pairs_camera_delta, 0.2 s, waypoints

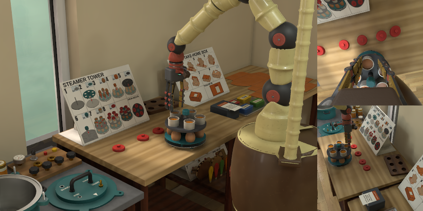R 77 -5 2163, 0 93 36, 80 -21 55, 53. Base. Camera 928, 0 -93 -36

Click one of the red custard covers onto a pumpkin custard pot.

position x=-1 y=-27 z=+40 rotation rx=+0.0 ry=+0.1 rz=-0.2 grip=-28 | base forward=+0 left=+0 turn_left=+0.0
